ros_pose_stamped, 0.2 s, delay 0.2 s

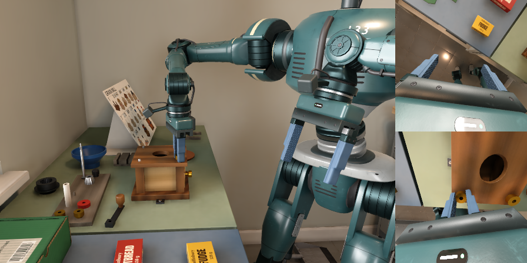R 314 -315 128, 0 0 -100, -38 -92 0, 23. L 351 93 232, 30 -11 -95, -34 -94 0, 102. Base. Camera 845 333 444, -66 -70 -28, -73 68 0
right_pose: {position: {x: 0.3138, y: -0.3148, z: 0.1280}, orientation: {x: 0.981, y: -0.195, z: 0.001, w: 0.000}}
right_gripper: {position: 0.0233}
left_pose: {position: {x: 0.3508, y: 0.0927, z: 0.2317}, orientation: {x: 0.972, y: -0.173, z: 0.157, w: 0.027}}
left_gripper: {position: 0.1016}
base: {forward: 0.0000, left: 0.0000, turn_left: 0.000}

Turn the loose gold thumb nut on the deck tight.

right_pose: {position: {x: 0.3138, y: -0.3147, z: 0.1280}, orientation: {x: 0.989, y: -0.148, z: 0.001, w: 0.001}}
right_gripper: {position: 0.0151}
left_pose: {position: {x: 0.3508, y: 0.0926, z: 0.2318}, orientation: {x: 0.972, y: -0.172, z: 0.157, w: 0.027}}
